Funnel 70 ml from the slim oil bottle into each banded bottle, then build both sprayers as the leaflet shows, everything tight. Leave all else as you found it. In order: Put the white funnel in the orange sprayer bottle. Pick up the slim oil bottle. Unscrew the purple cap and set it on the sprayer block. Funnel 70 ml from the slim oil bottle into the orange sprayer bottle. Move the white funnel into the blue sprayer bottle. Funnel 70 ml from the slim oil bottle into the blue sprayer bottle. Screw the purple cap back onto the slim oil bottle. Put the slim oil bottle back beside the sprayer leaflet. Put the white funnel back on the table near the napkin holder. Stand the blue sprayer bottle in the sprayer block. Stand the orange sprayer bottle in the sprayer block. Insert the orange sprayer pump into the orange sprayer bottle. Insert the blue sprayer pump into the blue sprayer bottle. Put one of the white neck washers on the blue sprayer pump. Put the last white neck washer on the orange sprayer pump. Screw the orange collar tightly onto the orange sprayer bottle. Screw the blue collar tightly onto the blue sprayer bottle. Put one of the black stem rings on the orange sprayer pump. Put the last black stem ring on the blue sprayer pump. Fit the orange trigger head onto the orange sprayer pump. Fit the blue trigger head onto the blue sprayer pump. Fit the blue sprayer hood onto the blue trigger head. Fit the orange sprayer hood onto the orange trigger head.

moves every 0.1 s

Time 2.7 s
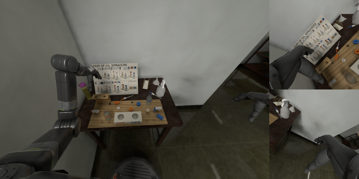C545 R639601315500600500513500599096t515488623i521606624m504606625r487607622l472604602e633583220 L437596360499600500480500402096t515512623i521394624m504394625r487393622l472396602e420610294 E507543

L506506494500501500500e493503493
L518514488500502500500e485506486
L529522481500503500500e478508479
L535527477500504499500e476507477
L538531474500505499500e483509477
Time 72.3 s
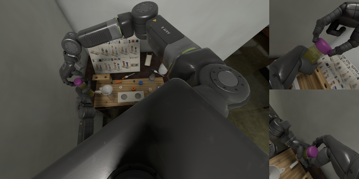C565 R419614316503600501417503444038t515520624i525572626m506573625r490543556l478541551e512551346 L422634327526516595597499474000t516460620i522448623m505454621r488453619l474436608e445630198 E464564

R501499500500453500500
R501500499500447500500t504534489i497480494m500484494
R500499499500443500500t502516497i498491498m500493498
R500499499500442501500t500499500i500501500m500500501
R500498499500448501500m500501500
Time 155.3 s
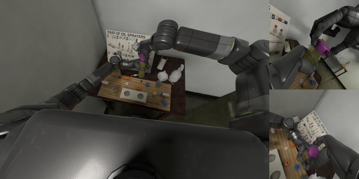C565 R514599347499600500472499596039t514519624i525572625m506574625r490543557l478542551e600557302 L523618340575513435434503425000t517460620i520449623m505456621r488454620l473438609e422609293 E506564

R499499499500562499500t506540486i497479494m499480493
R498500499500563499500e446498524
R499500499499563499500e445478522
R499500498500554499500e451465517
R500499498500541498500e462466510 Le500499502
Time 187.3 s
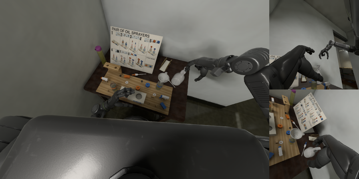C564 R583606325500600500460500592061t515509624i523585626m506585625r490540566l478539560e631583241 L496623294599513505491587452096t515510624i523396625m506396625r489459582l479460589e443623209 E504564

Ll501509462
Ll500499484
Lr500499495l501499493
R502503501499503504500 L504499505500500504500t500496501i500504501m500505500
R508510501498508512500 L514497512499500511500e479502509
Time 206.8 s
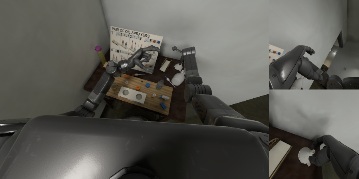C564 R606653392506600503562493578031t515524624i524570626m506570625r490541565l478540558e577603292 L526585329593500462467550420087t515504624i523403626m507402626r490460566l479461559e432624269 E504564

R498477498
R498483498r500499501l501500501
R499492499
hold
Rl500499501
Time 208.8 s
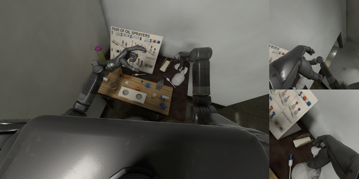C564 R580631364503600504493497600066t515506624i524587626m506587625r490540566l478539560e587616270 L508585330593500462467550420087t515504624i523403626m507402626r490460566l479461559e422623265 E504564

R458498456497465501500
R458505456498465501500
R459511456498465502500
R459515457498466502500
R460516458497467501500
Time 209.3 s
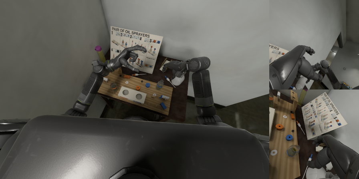C564 R560635343501600502439499580066t515506624i524587626m506587625r490540566l478539560e592619258 L508584330593500462467550420087t515504624i523403626m507402626r490460566l479461559e422623265 E504564

R465514464498471501500
R474511473498478501500
R485507484499487501500
R493503493
hold
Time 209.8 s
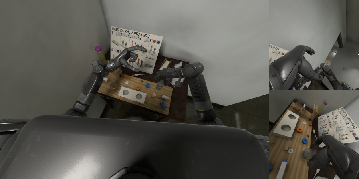C564 R551639334500600500421500561066t515506624i524587626m506587625r490540566l478539560e593620253 L508584330593500462467550420087t515504624i523403626m507402626r490460566l479461559e422623265 E504564

hold
hold
R500499500
hold
R501500501
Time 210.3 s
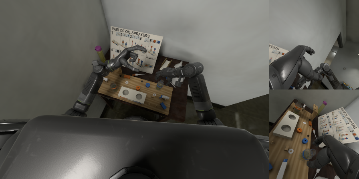C564 R551639334500600500421500561066t515506624i524587626m506587625r490540566l478539560e593620253 L508584330593500462467550420087t515504624i523403626m507402626r490460566l479461559e422623265 E504564

hold
hold
hold
R499511499
R499522499
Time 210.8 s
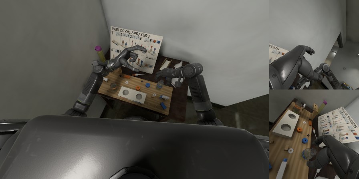C564 R551642334500600500421500561066t515506624i524587626m506587625r490540566l478539560e593620253 L508584330593500462467550420087t515504624i523403626m507402626r490460566l479461559e422623265 E504564

R499526498
R499520499
R499512500
hold
hold
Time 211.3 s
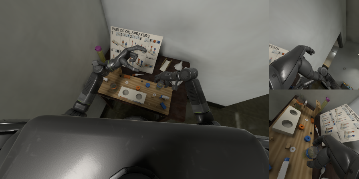C564 R551649334500600500421500561066t515506624i524587626m506587625r490540566l478539560e592621250 L508584330593500462467550420087t515504624i523403626m507402626r490460566l479461559e422623265 E504564

hold
Rt500506500i500495500m500494500
Rt500512500i500490500m500489500
Rt500512500i500489500m500488500
Rt500506500i500494500m500497500
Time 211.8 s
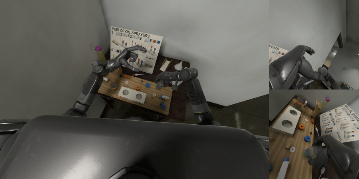C564 R551649334500600500421500561045t515517625i524577626m506576625r490540566l478539560e592621250 L508584330593500462467550420087t515504624i523403626m507402626r490460566l479461559e422623265 E504564

Rt501509499i499495499m500495499r500500499l500501499
Rt502523495i499490498m500489497r500500497l501500497
Rt503536488i498483496m500482494
Rt503536488i498482496m500482494r500500497l501501497
Rt503537487i498479495m499479493r500500497l501501497
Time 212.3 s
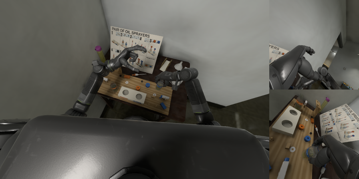C564 R551649334500600500421500561040t516521624i523575625m506576625r490540563l479540556e592621250 L508584330593500462467550420087t515504624i523403626m507402626r490460566l479461559e422623265 E504564

Rt503535488r500500497
R500494500t502530490i499483496m500482494r500500497l500500498
R500484500t501523494i499488498m501487497r500500497l500500498
R500475500t500515497i499493499m501492498l500500498
R500472500t500511498i499495499m500493498r500501497l500501498
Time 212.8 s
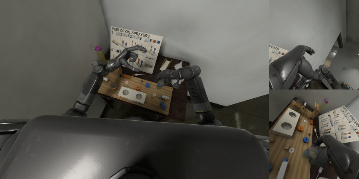C564 R551643334500600500421500561041t515519624i524574625m507575625r491540558l479540553e593620252 L508584330593500462467550420087t515504624i523403626m507402626r490460566l479461559e422623265 E504564

R500477499t501510498m499493498l500501498
Rt501511498
Rt501517497i499493499m500491498r499501499l500501499
R499499500t502525494i499489498m500488497r499502500
Rt502529493i499487498m500486496r499502500
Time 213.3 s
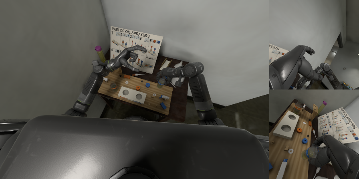C564 R551639334500600500421500561040t515519624i524574625m506575625r490542556l478542551e594619254 L508584330593500462467550420087t515504624i523403626m507402626r490460566l479461559e422623265 E504564

Ri498486497m499485495r500502499
Rt502527493
R494498497500497500500t502524494i498488497m500487496
R482498491500492500500t502522495i499489498m500488497e493503502
R468498483500485500500t502521495i499490498m500489497
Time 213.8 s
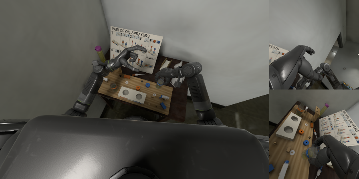C564 R546639331500600500417500556040t515519624i524574625m506575625r490543556l478542551e593619254 L508584330593500462467550420087t515504624i523403626m507402626r490460566l479461559e422623265 E504564

R455497477500480499500t502520495
R448497474500476499500t502519496i499491498
R446496473500475500500
R447497473500474500500t502521495i499490498e479504514
R447497473500474500500e475504516
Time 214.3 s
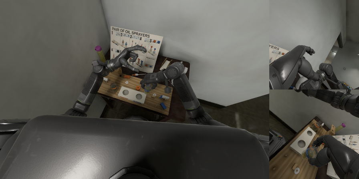C564 R522638319501600500402501518040t515519624i524574625m506575625r490543556l478542551e586621259 L508584330593500462467550420087t515504624i523403626m507402626r490460566l479461559e422623265 E504564

R454501476499478501500t502522495i499489498m500488497
R466508482499484501500t502523495
R481510489500491500500
R492506495500496500500
hold
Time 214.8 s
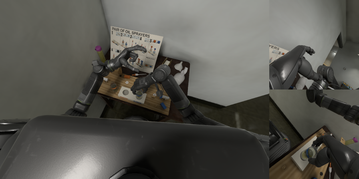C564 R509641312501600500400501498040t515519624i524574625m506575625r490543556l478542551e579622263 L508584330593500462467550420087t515504624i523403626m507402626r490460566l479461559e423623265 E504564

Rt501521495i499490498
hold
R501500500
R501502500502500501500
R501504499503500502500
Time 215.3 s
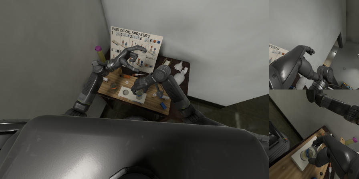C564 R510641312500600501400500498040t515519624i524574625m506575625r490543556l478542551e579622262 L508584330593500462467550420087t515504624i523403626m507402626r490460566l479461559e423623265 E504564

R501506499
R501508499
R500509500501500500500
R500508500
R500507500
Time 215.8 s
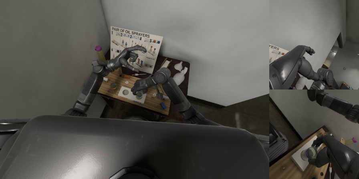C564 R510644313499600504400499498040t515518624i524572625m506573625r490543556l478542551e580623260 L508584331593500462467550420087t515504624i523403626m507402626r490460566l479461559e422623266 E504564

Rt502524495
Rt502528493i499491499
Rt502529493i499490499m500489497
Rt502528493
R500504500
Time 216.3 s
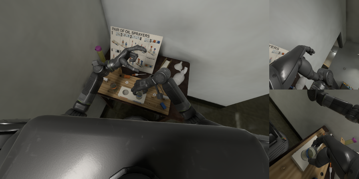C564 R510644313499600504400499498040t515517624i524572625m506573625r490543556l478542551e580623260 L508584331593500462467550420087t515504624i523403626m507402626r490460566l479461559e422623266 E504564

R500501500t502526494i498492498m500490497
R500497501t501524495m500491498
R500494501t501523495i499492498
R500493501t501522496
Rt502521496i499492499
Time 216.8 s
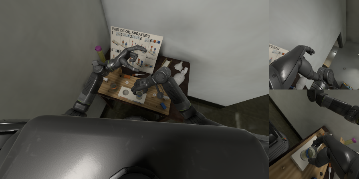C564 R510642312499600503400499498040t515518624i524573625m506574625r490543556l478542551e580623260 L508584330593500462467550420087t515504624i523403626m507402626r490460566l479461559e423623265 E504564

Rt502520496
Rt502519496m500490497
Rt501518496m500491497
Rt501517497i499493499
R500501499t501516497
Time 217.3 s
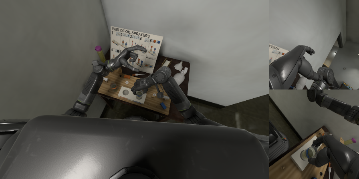C564 R510642312499600503400499498041t515519624i524574626m507574625r490543556l478542551e580623261 L508584330593500462467550420087t515504624i523403626m507402626r490460566l479461559e423623265 E504564

R500503498501500499500t501518497
R501506498t501518496i499492498
R501507499t501519496
R500506500
Rt501520495i499491498m499490497
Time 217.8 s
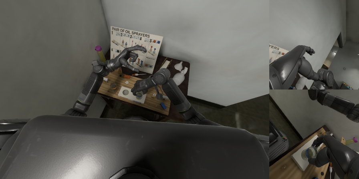C564 R510645312500600504400500498040t515519624i524574625m507574625r490543556l478542551e580623259 L508584330593500462467550420087t515504624i523403626m507402626r490460566l479461559e422623265 E504564

Rt501522495i499490498m499489497
Rt502523495m499488497
Rt502524494
R501502500
R501507500501500500500
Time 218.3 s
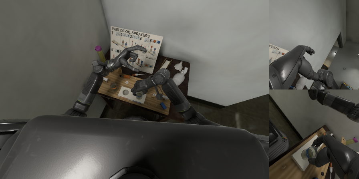C564 R510646312500600504400500498040t515519624i524574625m506574625r490543556l478542551e580623259 L508584330593500462467550420087t515504624i523403626m507402626r490460566l479461559e423623265 E504564

R501509500t502523495
hold
R500501500t501511498i499495499m500494498
Rt500501500i500501500m500499500
Rt500499500m500501500
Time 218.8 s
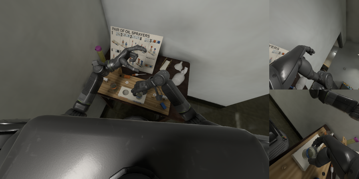C564 R510648312500600505400500498043t515517624i524575625m506575626r490543556l478542551e581623258 L508584330593500462467550420087t515504624i523403626m507402626r490460566l479461559e423623265 E504564

Rt500499500i500502500m500502500
Rt500499500i500502500m500502500
Rt500498500i500503500m500503500
Rt500492500i500508500m500508500r500498504l500499503
Rr500499503
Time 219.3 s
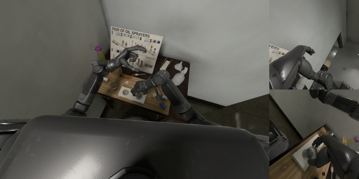C564 R510648312500600505400500498054t515512624i524581625m506582626r490542558l478541552e581623258 L508584330593500462467550420087t515504624i523403626m507402626r490460566l479461559e422623265 E504564

Rt500495500m501505500r500498507l501498506
Rr500499504
Rr500500504l500500503
Rr500500502l500500502
R500495500r500500502l500500502
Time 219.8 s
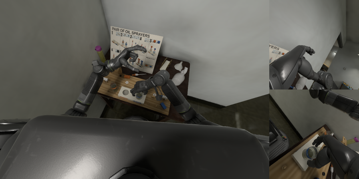C564 R510648312500600505400500498060t515509624i524584625m506585626r490541564l478540558e581623258 L508584330593500462467550420087t515504624i523403626m507402626r490460566l479461559e422623265 E504564

R500488500
R500480500r500500502e496499506
R500474500r500499501
R500473499r500499501
R500476500
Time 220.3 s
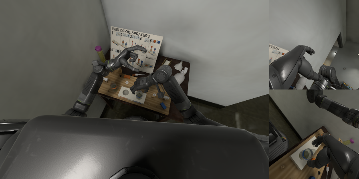C564 R510638312500600505400500498060t515509624i524584625m507585626r490540566l479540559e580623261 L508585330593500462467550420087t515504624i523403626m507402626r490460566l479461559e423623265 E504564

R500483500
R500491500
hold
hold
hold
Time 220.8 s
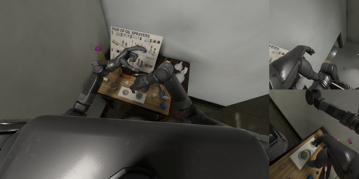C564 R510634312500600505400500498060t515509624i524584625m507585626r490540566l479540559e579622264 L508585330593500462467550420087t515504624i523403626m507402626r490460566l479461559e423623265 E504564

R491493503499502500500t500497500i500503500m500503500 L491495496
R480488508499505500500 L481491491
R465491514499509500500e481494524 L468486486e472494487
R454498517498512500500e485489530 L460483483
R449503519498514500500e487484535 L455481482
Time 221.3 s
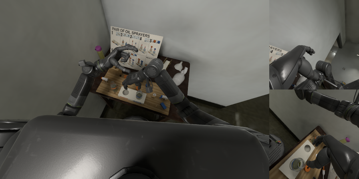C564 R496632318501600502401501511066t515506624i524587625m507587626r490540566l479540559e573620272 L495579325593500463468550420087t515504624i523403626m507402626r490460566l479461559e413621261 E504564

R449503519499515501500e484483534 L456481481
R450504519500514501500e473488526 L457481481
R450504519500514501500 L459481481
R450504519499514501500 L465483484
R451506518499514501500e462488515 L473487487
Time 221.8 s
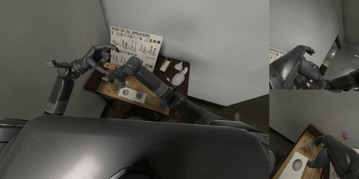C564 R471634327501600500406501534066t515506624i524587625m507587626r490540566l479540559e558614284 L476570316593500463468550420087t515504624i523403626m507402626r490460566l479461559e400616250 E504564

R462513515500511501500e477486516 L485492493
R476518511501507501500e490489512
R490515505500504501500e496496505
R497506502
hold
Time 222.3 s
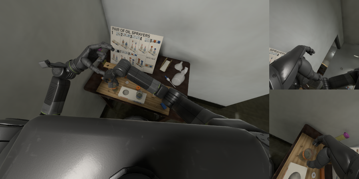C564 R462640331501600499409501542066t515506624i524587625m507587626r490540566l479540559e552610289 L473569315593500462467550420087t515504624i523403626m507402626r490460566l479461559e398614248 E504564

hold
hold
hold
hold
R502499500 L503500500
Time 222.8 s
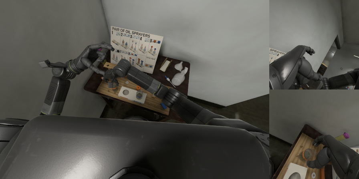C564 R462640331500600499409501542066t515506624i524587625m507587626r490540566l479540559e552610289 L473569315593500462467550420087t515504624i523403626m507402626r490460566l479461559e399615248 E504564

hold
hold
hold
R501511500501499500500e504499502 L501499500
R501522500501498501500e508497504
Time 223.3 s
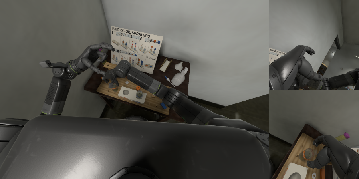C564 R462642331500600500409500541066t515506624i524587625m507587626r490540566l479540559e553610289 L473569315593500462467550420087t515504624i523403626m507402626r490460566l479461559e399615248 E504564

R501525500e510495506
R501519500e508494507
R501510500e504496505
hold
hold
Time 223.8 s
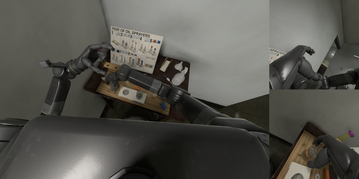C564 R462649331500600500409500541066t515506624i524587625m507587626r490540566l479540559e556608291 L473569315593500462467550420087t515504624i523403626m507402626r490460566l479461559e399615248 E504564

hold
Rt500506500i500494500m500494500
Rt500511500i500488500m500489500
Rt500512500i500488500m500488500
Rt500501500i499500500m500497500
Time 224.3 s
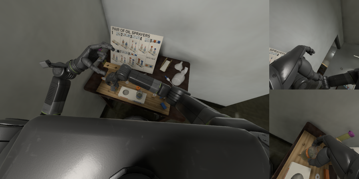C564 R462649331500600500409499541045t515516625i524576625m507577626r490540566l479540559e556608291 L473569315593500462467550420087t515504624i523403626m507402626r490460566l479461559e399615248 E504564

Rt501509499i499496500m500495499r500500499
Rt502524495i499488498m499489497r500500497l500500498
Rt503538488i498479496m499482494
Rt503537487i498481495m499482493r500500497l501500497
Rt503537487i498479495m500480493r500500497
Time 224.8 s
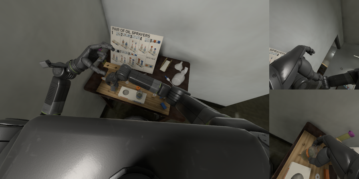C564 R462649331500600500409499541039t515520624i523575625m506575625r490540563l479540556e556608291 L473569315593500462467550420087t515504624i523403626m507402626r490460566l479461559e399615248 E504564

Rt503534489i498480495m500481494r500500497l501501498
R501494500t502530491i499483496m500483495r500500497l500501498
R501484500t502522495i499488498m500488497r500500497l500500498
R501475500t501514498i499492499m500492499l500500498
R501472499t501510498i499494499m500494499r500501497l500501498
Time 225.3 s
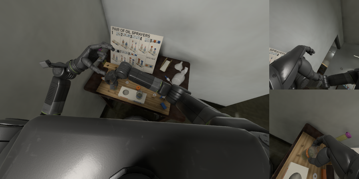C564 R462643331499600500409499541041t515518625i524574625m507575626r490540558l479540553e556607292 L473569315593500462467550420087t515504624i523403626m507402626r490460566l479461559e399615248 E504564

R501478499t501509498i499495499m500495499l500501498
R500487499l500501498
Rt501514498i499494499m500493498r499502499
Rt502522496i499490498m499490497
R501499500t503529492i498486497m499486495
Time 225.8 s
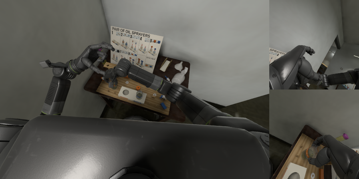C564 R462639331500600500409499541041t515519624i524574625m506575625r490542556l478542551e556605294 L473569315593500462467550420087t515504624i523403626m507402626r490460566l479461559e399615248 E504564

R503498500500501500500
R509498497500505500500t502527493m500486496
R518497492500509499500t502525493m500487496
R529497487501515499500t502524494i499487497
R538495484501520499500t501522495i499489498m500489497
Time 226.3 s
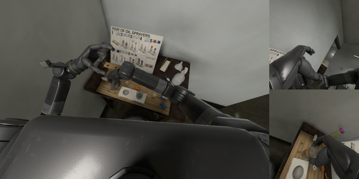C564 R470638327501600501416500554040t515519624i524574625m506574625r490542556l478542551e561608291 L473569315593500462467550420087t515504624i523403626m507402626r490460566l479461559e399615248 E504564

R542496482501523499500t501520496m500490497
R540497483500522499500t501518496i499490498
R530504487500516499500i499491499m500491498
R518510493500509499500t501517497
R508509497500504499500t501519496i499490498
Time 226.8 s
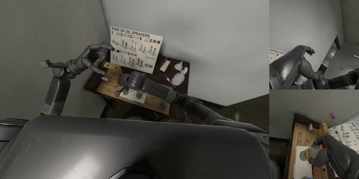C564 R484640321502600501433500575041t515519624i524574626m506575625r490542556l478542551e572614282 L473569315593500462467550420087t515504624i523403626m507402626r490460566l479461559e399615248 E504564

Rt501520496m500490497
Rt501519496
Ri499491498
Rt502519496
R500501500
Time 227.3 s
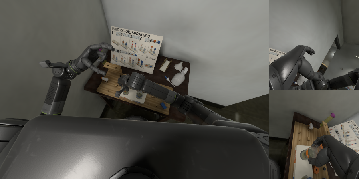C564 R484640321502600501434500575040t515518624i524574625m506574625r490542556l478542551e572615281 L473569315593500462467550420087t515504624i523403626m507402626r490460566l479461559e399615248 E504564

R500503500t502521495i498490498m500490497
R499506500
R500507500
R500508500t502522495i499489498m500489497
R501509500t502523495
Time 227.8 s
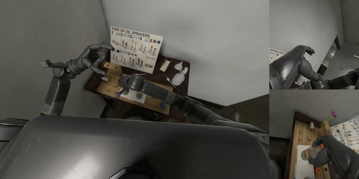C564 R484644321502600501434501575040t515519624i524574625m507574625r490542556l478542551e572615280 L473569315593500462467550420087t515504624i523403626m507402626r490460566l479461559e399615248 E504564

R501507500
Rt502522495
R501500500
hold
hold
